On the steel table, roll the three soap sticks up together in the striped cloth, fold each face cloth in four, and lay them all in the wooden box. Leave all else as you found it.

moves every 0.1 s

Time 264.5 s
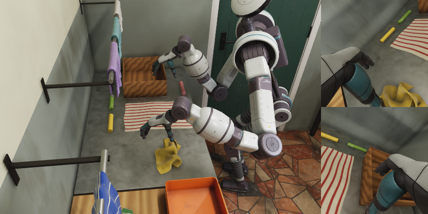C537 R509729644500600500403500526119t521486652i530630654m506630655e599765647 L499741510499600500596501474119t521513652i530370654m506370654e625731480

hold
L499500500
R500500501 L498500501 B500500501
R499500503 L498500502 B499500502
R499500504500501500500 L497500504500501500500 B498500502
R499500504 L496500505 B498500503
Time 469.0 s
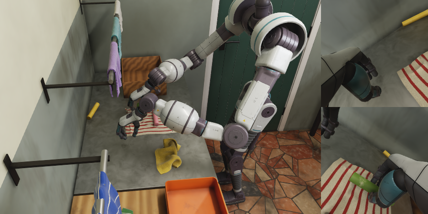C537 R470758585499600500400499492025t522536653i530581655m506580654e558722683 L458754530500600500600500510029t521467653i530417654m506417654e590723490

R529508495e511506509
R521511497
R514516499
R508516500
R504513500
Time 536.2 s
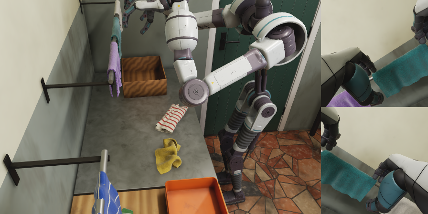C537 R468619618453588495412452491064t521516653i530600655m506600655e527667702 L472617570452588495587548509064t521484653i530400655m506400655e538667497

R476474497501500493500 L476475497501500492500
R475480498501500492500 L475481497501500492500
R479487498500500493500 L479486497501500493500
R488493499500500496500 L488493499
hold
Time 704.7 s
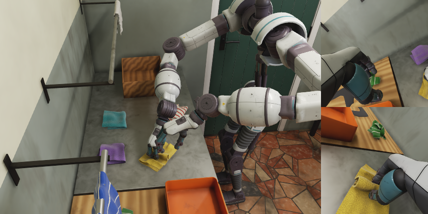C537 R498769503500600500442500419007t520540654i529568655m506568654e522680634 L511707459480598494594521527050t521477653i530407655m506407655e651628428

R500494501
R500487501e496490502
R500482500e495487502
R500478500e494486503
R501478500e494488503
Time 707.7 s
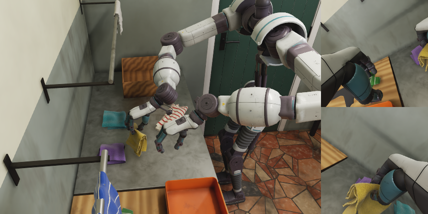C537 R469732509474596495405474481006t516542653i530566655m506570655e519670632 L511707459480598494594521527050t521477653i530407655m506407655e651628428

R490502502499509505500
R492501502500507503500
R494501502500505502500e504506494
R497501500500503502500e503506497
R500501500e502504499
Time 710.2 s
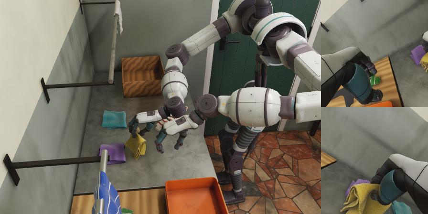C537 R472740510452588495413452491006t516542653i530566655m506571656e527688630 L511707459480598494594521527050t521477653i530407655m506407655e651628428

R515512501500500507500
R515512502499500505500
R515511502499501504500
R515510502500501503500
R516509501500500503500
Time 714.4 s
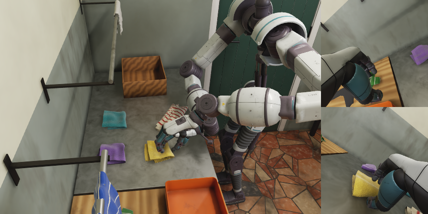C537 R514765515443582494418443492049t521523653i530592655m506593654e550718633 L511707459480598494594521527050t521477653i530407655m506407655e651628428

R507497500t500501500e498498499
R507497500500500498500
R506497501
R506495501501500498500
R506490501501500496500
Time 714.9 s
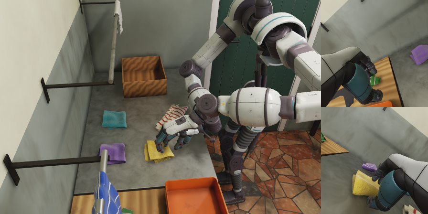C537 R518763515446584495416446491048t521524653i530592655m506593654e550717633 L511707459480598494594521527050t521477653i530407655m506407655e651628428

R505485501500500495500
R504478501500500494500
R504476500501500492500e493493500
R503477500501500493500e492492498
R503482500501500495500
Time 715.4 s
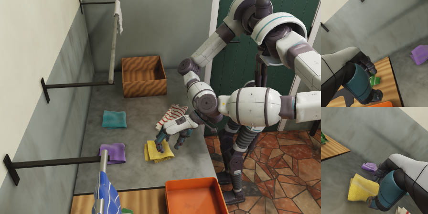C537 R520752515456590495411456491048t521524653i530592655m506593654e547715634 L511707459480598494594521527050t521477653i530407655m506407655e651628428

R502490500501500497500
hold
hold
hold
hold
R498500502
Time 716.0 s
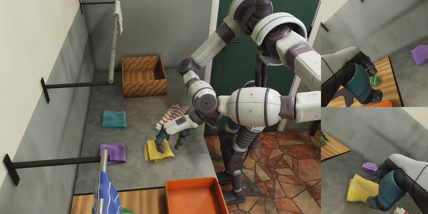C537 R520750515458590496410457490048t521524653i530592655m506593654e547715634 L511707459480598494594521527050t521477653i530407655m506407655e651628428

R495500506500501499500
R491499511
R488498514500500499500
R485497518500500499500
R481497523e491494523
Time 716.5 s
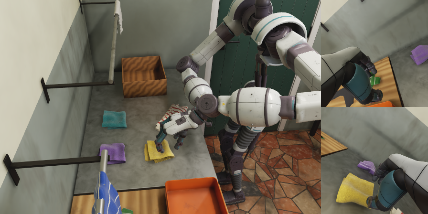C537 R515750522459591496409459491048t521524653i530592655m506593654e545714640 L511707459480598494594521527050t521477653i530407655m506407655e651628428

R479495527500501499500e490492527
R476492531500501498500e490492531
R475491534e491492534
R473489537501501499500e491490537
R472485540500501499500e492487540
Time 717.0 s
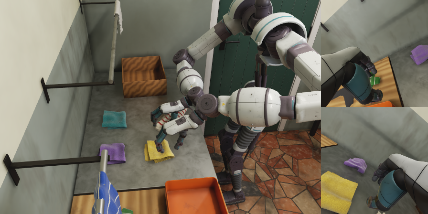C537 R501745540461592497408461492048t521524653i530592655m506593654e540710657 L511707459480598494594521527050t521477653i530407655m506407655e651628428

R472483543e493486543
R473481545e494485545
R473478546500501500500e496483545
R474473547e497480546
R476472548e499479547
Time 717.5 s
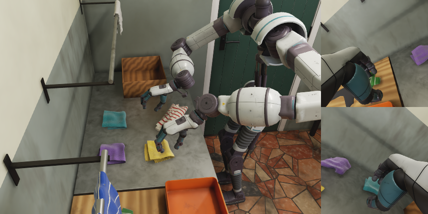C537 R487733564462592497408461493048t521524653i530592655m506593654e537701681 L511707459480598494594521527050t521477653i530407655m506407655e651628428

R479471548499500501500e502479548
R480467548499500502500e504478547
R484466547499500502500e506477545
R487466545500500502500e507477543
R489465543500500503500e508476541
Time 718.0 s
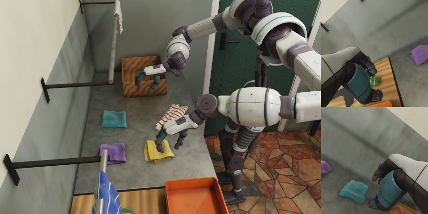C537 R478715589458591495409458493048t521524653i530592655m506593654e539689705 L511707459480598494594521527050t521477653i530407655m506407655e651628428

R491466541e510476539
R494467538500500502500e512477536
R496467535500500503500e513478533
R499472532500499503500e513480531
R500473529500499503500
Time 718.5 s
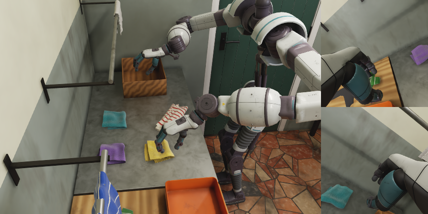C537 R476699608454589495412454493048t521524653i530592655m506593654e546677724 L511707459480598494594521527050t521477653i530407655m506407655e651628428

R501475525
R502477521500500502500
R502482517501500502500
R502486514501500502500
R501488510
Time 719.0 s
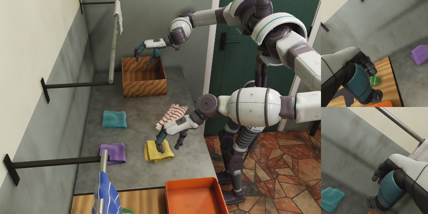C537 R477689616451587495413451492048t521524653i530592655m505593654e551671733 L511707459480598494594521527050t521477653i530407655m506407655e651628428

R500500500500500500500
hold
hold
hold
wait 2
Re504513497
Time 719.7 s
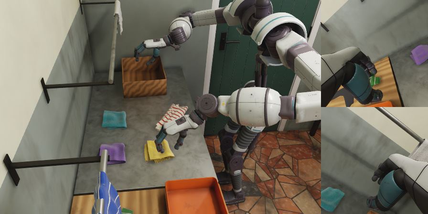C537 R477689616451587495413451492048t521524653i530592655m505593654e551671734 L511707459480598494594521527050t521477653i530407655m506407655e651628428

Re508525494
Re509531491
Re510532490
Re511533488
Re511532487
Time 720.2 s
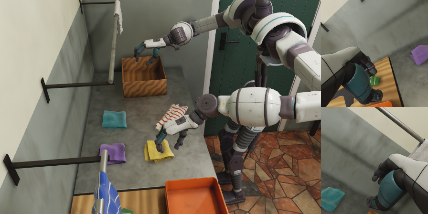C537 R477689616452587495413451492048t521524653i530592655m505593654e556686729 L511707459480598494594521527050t521477653i530407655m506407655e651628428

Re511533485
R500501500e512534483
Re513533481
Re513533479
Re514533477
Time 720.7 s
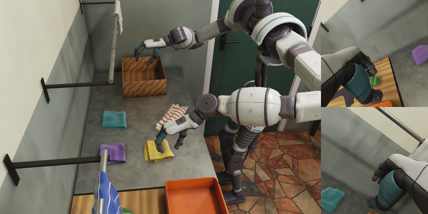C537 R477689616451587495413451492048t521524653i530592655m505593654e562703720 L511707459480598494594521527050t521477653i530407655m506407655e651628428

Re514533475
Re514532473
Re515532471
Re515531469
Re515529467
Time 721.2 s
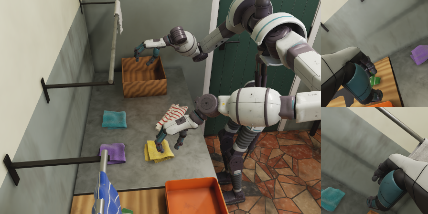C537 R477689616451587494413451492048t521524653i530592655m505593654e570720706 L511707459480598494594521527050t521477653i530407655m506407655e651628428

Re516528465
Re516527462
R500501499e516525461
Re516524459 L500501500
R500500500e516521457
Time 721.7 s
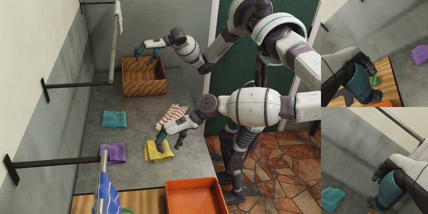C537 R477689616451587494413451492048t521524653i530592655m505593654e578733686 L511707459480598494594521527050t521477653i530407655m506407655e651628428

Re513516464
hold
hold
hold
Re502501495
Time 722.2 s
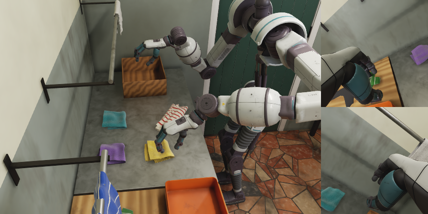C537 R477689616451587495413451492048t521524653i530592655m505593654e582738677 L511707459480598494594521527050t521477653i530407655m506407655e651628428

Re506506483
Re509509472
Re510510467
Re510508466
R500500500e509506469
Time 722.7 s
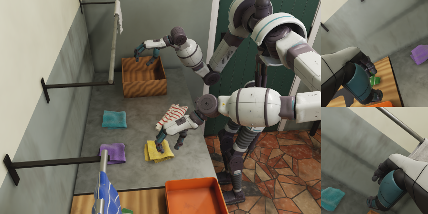C537 R477689616451587495413451492048t521524653i530592655m505593654e586742664 L511707459480598494594521527050t521477653i530407655m506407655e651628428

R500500500500500500500e506503481
hold
hold
hold
hold
hold
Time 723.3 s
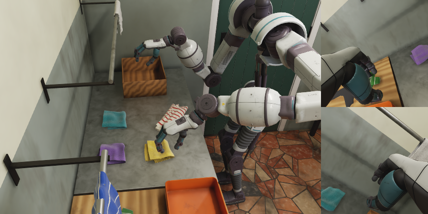C537 R477689616451587495413451492048t521524653i530592655m505593654e588742659 L511707459480598494594521527050t521477653i530407655m506407655e651628428

R500498503t500496500i500504500m500503500e497498509 L498497506500501501500t500503500i500498500m500497500
R499496508t500493500i500507500m500506500e494496519 L495494514500502502500t500506500i500494500m500494500
R499495513t500492500i500507500m500507500e491493530 L492491522499503503500t500506500i500494500m500494500
R499494515t500495500e490491536 L490490526499503503500m500496500
R498492518e491492530 L489488531499504503500t500502500
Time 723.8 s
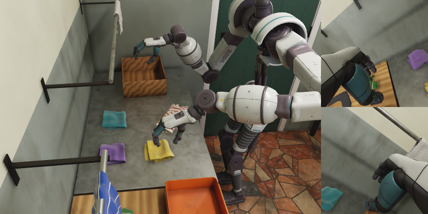C537 R476687620451587495413451492063t521516653i530599655m505600654e584740670 L508704467476597494594525523062t521483653i530401655m506401655e648630428

R498490519500500501500 L488486534499504504500i500499500
R498491520 L488487537499504505500
R498490521 L487486539499505505500
R498488523 L486484542500505504500
R498488524500500501500 L486483543500504504500
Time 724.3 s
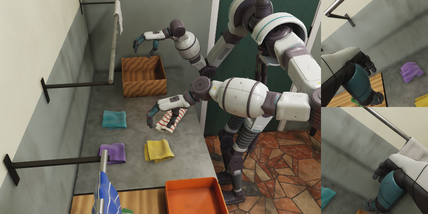C537 R475682631450587495414450492064t521516653i530600655m505600654e582737679 L501695487468595495593533515064t521484653i530400655m506400655e638636428

R497488524 L486483545499504504500
R497488523 L486483545499503505500
R498488523 L487484544499503504500
R498488522 L488485542499502503500e462513507
R498488520 L488485541500501503500
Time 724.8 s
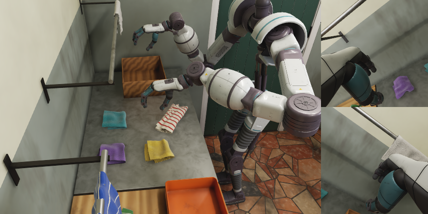C537 R474676643449586495414449491064t521516653i530600655m505600654e579734687 L494687510461592495591539510064t521484653i530400655m506400655e620644430

R498488520500500501500 L489485541500501503500
R498490520 L490487541500500502500
R497489520 L490487541499500502500
R497488520 L490486542499500502500e454511518
R497488520 L490486543500500502500e453509521
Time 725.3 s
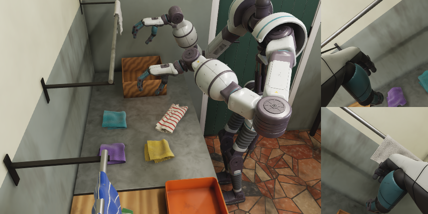C537 R473669654449586495415448491064t521516653i530600655m505600654e577730693 L489679532457590495590543509064t521484653i530400655m506400655e597651438

R496487521 L490486544500500502500e452509524
R496488521 L490487544e452509527
R496487521 L490486544499500502500e452507529
R497487519500500501500 L491487541e457505529
R498492512 L495493526
